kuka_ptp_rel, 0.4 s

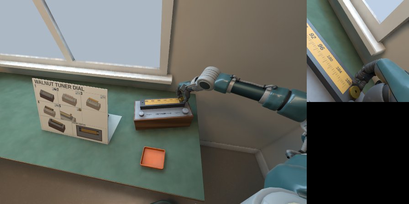R joints 81 74 -90 107 66 -51 32, 547 -300 954, -1 0 -100, 99 16 -1, 30, tips 15 24 124, 24 69 125, 6 70 125, -10 40 66, -22 39 60. Torso joints 710. Base. Camera 130 -26 1431, 66 -17 -73, -26 -97 0

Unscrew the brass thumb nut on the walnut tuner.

PTP_REL {A1 -2.09, A2 -9.56, A3 2.81, A4 2.20, A5 -16.17, A6 -30.51, A7 49.01}
GRIP(29.6)
